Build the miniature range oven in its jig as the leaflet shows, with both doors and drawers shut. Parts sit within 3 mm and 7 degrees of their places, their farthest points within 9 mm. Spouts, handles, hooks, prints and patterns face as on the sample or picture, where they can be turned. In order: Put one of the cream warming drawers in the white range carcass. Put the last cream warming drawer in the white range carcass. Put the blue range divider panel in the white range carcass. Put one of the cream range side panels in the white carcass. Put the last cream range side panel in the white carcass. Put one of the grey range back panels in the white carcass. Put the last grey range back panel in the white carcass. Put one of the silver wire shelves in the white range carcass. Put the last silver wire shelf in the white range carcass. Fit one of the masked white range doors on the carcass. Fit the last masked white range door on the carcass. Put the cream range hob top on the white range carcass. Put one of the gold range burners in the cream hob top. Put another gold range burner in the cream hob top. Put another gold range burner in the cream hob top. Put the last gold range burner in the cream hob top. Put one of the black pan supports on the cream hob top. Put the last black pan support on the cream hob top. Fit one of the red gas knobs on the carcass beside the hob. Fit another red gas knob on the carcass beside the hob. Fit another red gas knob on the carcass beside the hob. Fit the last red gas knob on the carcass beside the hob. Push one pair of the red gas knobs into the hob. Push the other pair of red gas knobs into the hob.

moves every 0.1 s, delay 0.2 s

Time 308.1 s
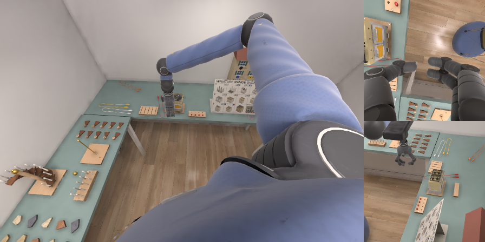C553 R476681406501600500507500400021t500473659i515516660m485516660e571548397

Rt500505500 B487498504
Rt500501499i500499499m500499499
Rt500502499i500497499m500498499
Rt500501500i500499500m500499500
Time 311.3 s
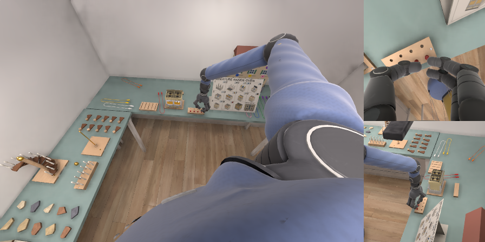C553 R541720448499600499584500446010t500483659i515515660m485516660e599564386

R502503500
R501502499
hold
hold
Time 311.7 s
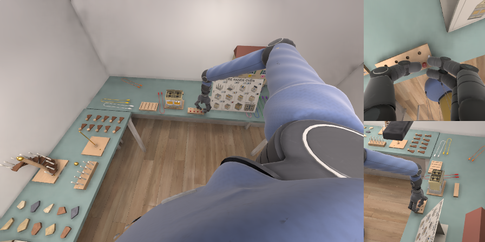C553 R543724449499600499586501448010t500483659i515515660m485516660e599567385

hold
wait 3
R499500498501500500500
R499503498
R499504498
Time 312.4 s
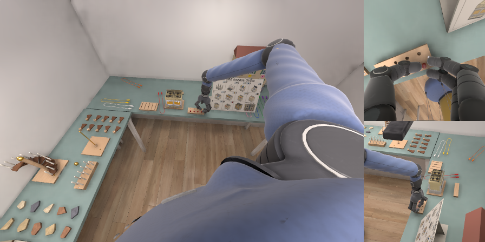C553 R543724449499600499585501448010t500483659i515515660m485516660e599567385

R499503498
R500502498
hold
R500499499
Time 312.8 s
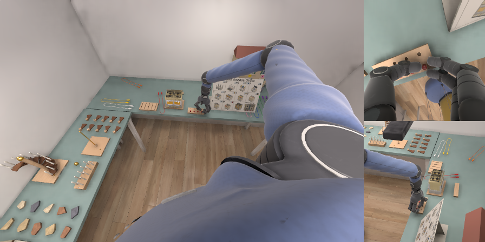C553 R543726449499600500585501448010t500483659i515515660m485516660e599568385

R500499499
R500499498
hold
hold
hold
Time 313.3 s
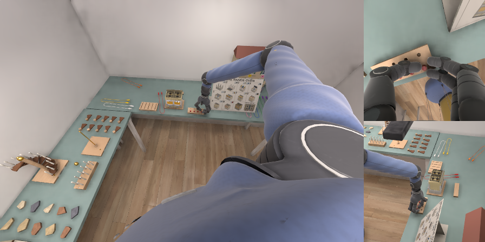C553 R543727449499600500586501448010t500483659i515515660m485516660e599569386

hold
Rt500506500i500495500m500495500
hold
Ri500495500m500495500
Rt500499499i500495500m500499499
Rt500502498i500499499m500497498
hold
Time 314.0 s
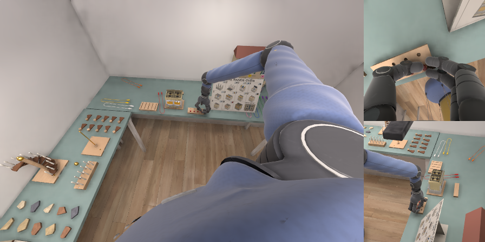C553 R543727449499600500586501448003t500486660i515510660m485514662e599569386

hold
hold
Rm500497498
hold
hold
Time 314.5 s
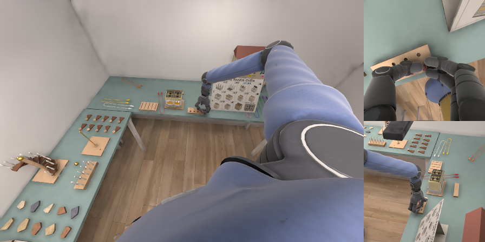C553 R543727449499600500586501448003t500486659i515509659m485513661e599569385

R499492499
R499485499
R499480498
R498478498501500499500
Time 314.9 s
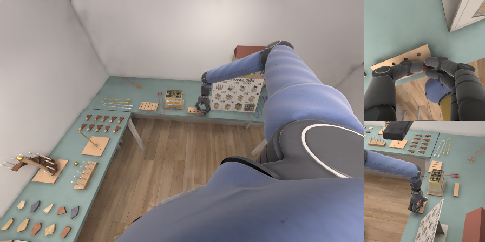C553 R543726449499600500586501448003t500486659i515509659m485513661e599568385

R489480497506499499500
R480485496511498499500
R472488494515498498500
R468490494517498497500
